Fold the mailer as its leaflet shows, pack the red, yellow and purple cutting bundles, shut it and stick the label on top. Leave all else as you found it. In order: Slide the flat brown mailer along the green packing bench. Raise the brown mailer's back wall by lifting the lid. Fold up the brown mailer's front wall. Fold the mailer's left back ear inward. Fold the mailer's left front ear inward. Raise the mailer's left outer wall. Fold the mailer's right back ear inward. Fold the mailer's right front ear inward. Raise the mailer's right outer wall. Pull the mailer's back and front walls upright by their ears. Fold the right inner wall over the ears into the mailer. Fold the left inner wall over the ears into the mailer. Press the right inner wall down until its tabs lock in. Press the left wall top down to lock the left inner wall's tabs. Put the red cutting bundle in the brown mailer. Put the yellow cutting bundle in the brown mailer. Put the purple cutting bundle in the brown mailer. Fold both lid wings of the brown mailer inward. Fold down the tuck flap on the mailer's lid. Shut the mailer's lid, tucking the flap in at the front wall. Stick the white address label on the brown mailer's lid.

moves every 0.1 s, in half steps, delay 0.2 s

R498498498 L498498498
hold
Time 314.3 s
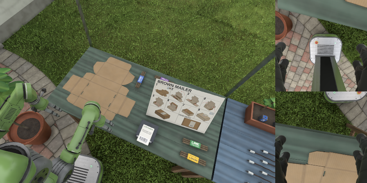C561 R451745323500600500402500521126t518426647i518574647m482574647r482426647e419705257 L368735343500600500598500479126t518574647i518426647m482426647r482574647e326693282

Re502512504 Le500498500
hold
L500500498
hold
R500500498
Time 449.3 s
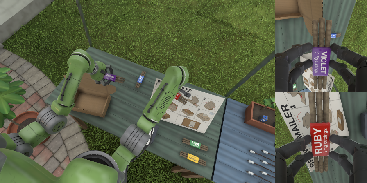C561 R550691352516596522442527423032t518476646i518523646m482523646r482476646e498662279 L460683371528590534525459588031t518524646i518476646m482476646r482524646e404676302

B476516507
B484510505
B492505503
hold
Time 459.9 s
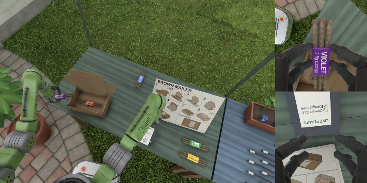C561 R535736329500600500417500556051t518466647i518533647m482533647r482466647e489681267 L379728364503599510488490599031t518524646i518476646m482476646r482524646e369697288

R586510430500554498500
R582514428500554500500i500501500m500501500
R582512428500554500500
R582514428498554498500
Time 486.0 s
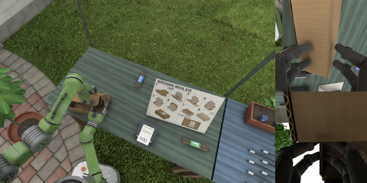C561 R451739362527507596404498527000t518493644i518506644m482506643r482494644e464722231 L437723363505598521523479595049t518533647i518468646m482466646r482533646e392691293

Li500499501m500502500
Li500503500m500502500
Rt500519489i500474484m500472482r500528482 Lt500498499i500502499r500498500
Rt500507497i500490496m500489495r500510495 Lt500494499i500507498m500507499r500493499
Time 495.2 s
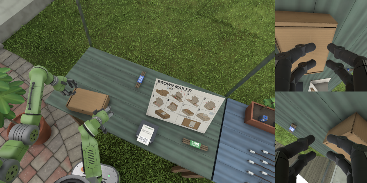C561 R461731338521567571418552475022t518481647i518519646m482518646r482481647e467704218 L401732380538591516514477596021t519519647i518481646m482482646r482518647e370698297

R514508481526474442500
R517510494528476443500 L500498498
R518512500528476441500
R520512504528474441500
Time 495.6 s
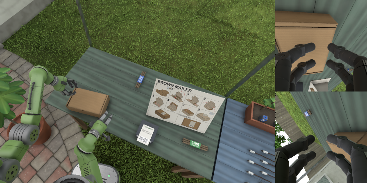C561 R463731333530541586451584476022t518481647i518519646m482518646r482481647e474706207 L402732380538591516514477596022t519519647i518481646m482481646r482519647e370698297

R519512506526474442500
R512510503518480458500
R504506500508490479500
R500502498
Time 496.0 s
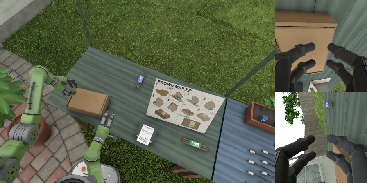C561 R467733335525512596493599489021t518481647i518519646m482518646r482481647e471711201 L402732380538591516514477596022t519519647i518481646m482481646r482519647e370698297

hold
hold
hold
hold
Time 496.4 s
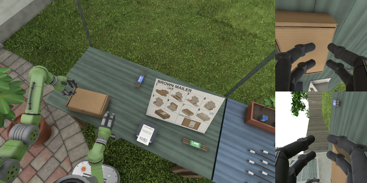C561 R468733335523509597498600491021t518481647i518519646m482518646r482481647e470711201 L402732380538591516514477596022t519519647i518481646m482481646r482519647e370698297

R502500498 L498496496
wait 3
B499499499
B494493495
B486482487
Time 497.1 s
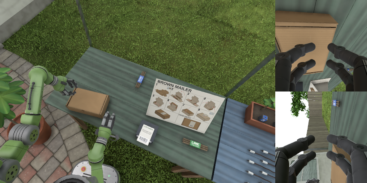C561 R468733335523509597498600491021t518481647i518519646m482518646r482481647e470711201 L402731380538591516514477596022t519519647i518481646m482481646r482519647e370698297

R503498492502500500500 B477471479
B469462472
B464456467
B462453465
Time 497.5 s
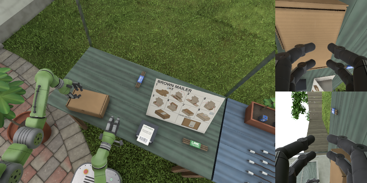C561 R482733322528509595498600491021t518481647i518519646m482518646r482481647e477711186 L418732370539591514519477595022t519519647i518481646m482481646r482519647e383698287

B463455466
B467460470
B473468475
B482478483
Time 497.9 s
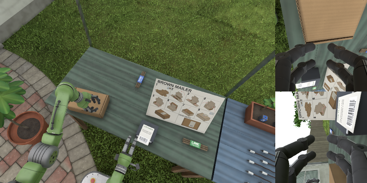C561 R507733292537509592496600492021t518481647i518519646m482518646r482481647e487712160 L448731347539591510529477593022t519519647i518481646m482481646r482519647e404698270

B492490492
hold
hold
hold
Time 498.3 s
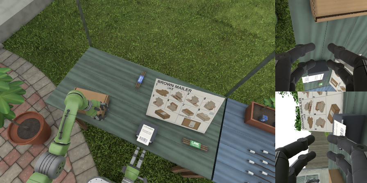C561 R513733283540508591496600492021t518481647i518519646m482518646r482481647e490712152 L456731339540591509532477592022t519519647i518481646m482481646r482519647e410698265

hold
hold
hold
hold
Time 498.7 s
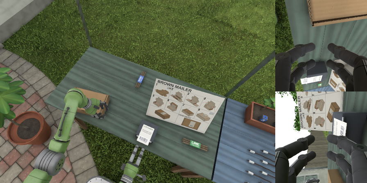C561 R512733285540509591497600492021t518481647i518519646m482518646r482481647e490712152 L455732341540591509532477592022t519519647i518481646m482481646r482519647e409698265

hold
hold
hold
R499544510
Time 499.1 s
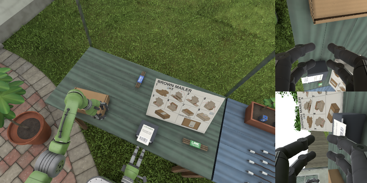C561 R513733284540509591496600492021t518481647i518519646m482518646r482481647e490712152 L456731340540591509532477592022t519519647i518481646m482481646r482519647e410698265

R502586520
R509582533
R514556542
R519530548
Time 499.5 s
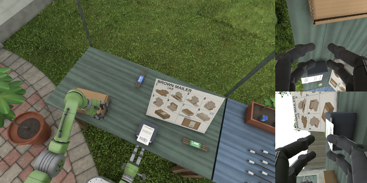C561 R513746289541508591497600492021t518481647i518519646m482518646r482481647e489718158 L456731340540591509532477592022t519519647i518481646m482481646r482519647e410698265

R521514546
R513504530
hold
hold
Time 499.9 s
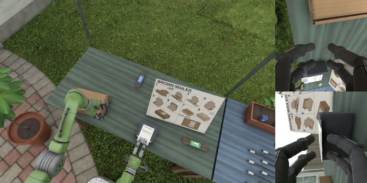C561 R517750298540508591497600492021t518481647i518519646m482518646r482481647e487722168 L456731341540591509532477592022t519519647i518481646m482481646r482519647e410698265

R500498496t500503500i500498500m500498500r500503500
Rt500505500i500496500m500496500r500505500
Rt500505500i500496500m500496500r500505500
Rt500505500i500496500m500496500r500505500
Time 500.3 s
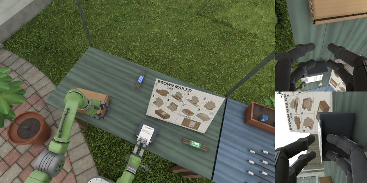C561 R517750298540509591496600492017t518484647i518517646m482517646r482483647e487722168 L456731340540591509532477592022t519519647i518481646m482481646r482519647e409698265

Rt500505500i500495500m500496500r500505500
Rt500505500m500496500r500505500
Rt500505500i500495500m500496500r500505500
Rt501505500i500495500m500495500r500505500
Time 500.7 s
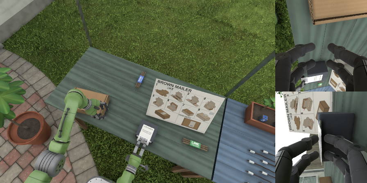C561 R517751298540509591497600492006t518490647i518512646m482512646r482489647e487722168 L456731341540591509532477592022t519519647i518481646m482481646r482519647e410698265

R500496498498500500500t501504500i500495500r500505500
R502482500489500505500t501500500i500495500m500495500
R504466504481500510500t500506497i500492497m500493497r500508496
R503454506479500510500t500518490i500476486m500476486r500524485
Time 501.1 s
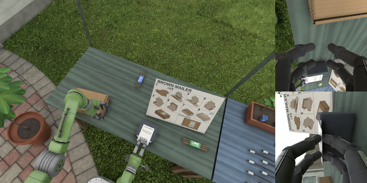C561 R517749298540512591495599489000t519494647i518508647m482508647r482494647e487720167 L456731340540591509532477592022t519519647i518481646m482481646r482519647e410698265

R503452508481500508500t500528481i500464473m500464473r500537472
R501454508485500507500t500530479i500460468m500461469r500540468
R501454508489500505500i500461470m500462471r500539470
R503454506494500503500t499528481i500461470e499476508
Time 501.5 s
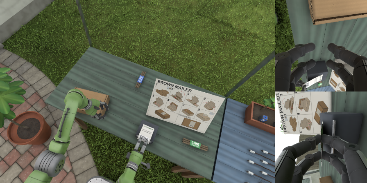C561 R518741300539527588489596475000t519496645i518506646m482506645r482496645e487707170 L456731340540591509532477592022t519519647i518481646m482481646r482519647e410698265

R503454506e500492504
R502456504498500500500e500498502
R500458500e500496500
R498474498
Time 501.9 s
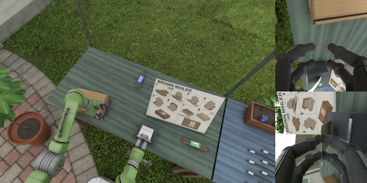C561 R519731302539531587488595472000t518496645i518506646m482506645r482496645e487704171 L456731340540591509532477592022t519519647i518481646m482481646r482519647e410698265

hold
R500498498
hold
hold
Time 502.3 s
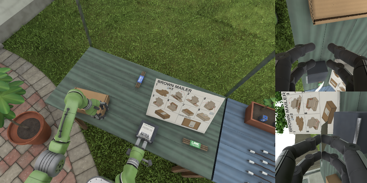C561 R519728302539531587488595471000t518496645i518506646m482506645r482496645e487703170 L456731340540591509532477592022t519519647i518481646m482481646r482519647e410698265

B503506503
B508518508
B515531514
B520542519
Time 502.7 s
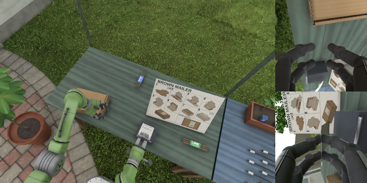C561 R517728304538531587488595472000t518496645i518506646m482506645r482496645e485703173 L453731342539591510531477592022t519519647i518481646m482481646r482519647e407698267

B523551524
B525556526
B526557526
B525554525
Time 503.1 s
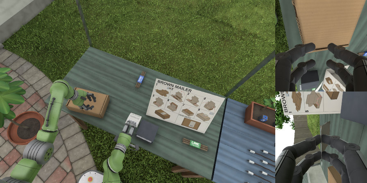C561 R492728327532531590490595471000t518496645i518506646m482506645r482496645e471703194 L426732361539591512524477594022t519519647i518481646m482481646r482519647e386698282

B522548523
B518540519
B514530514
B508518508
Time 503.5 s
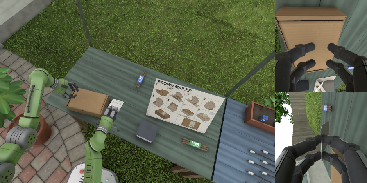C561 R467728348526531591492595470000t518496645i518506646m482506645r482496645e455703212 L399732377539591514518477596022t519519647i518481646m482481646r482519647e365698295

hold
hold
hold
Rt500528481i500461469
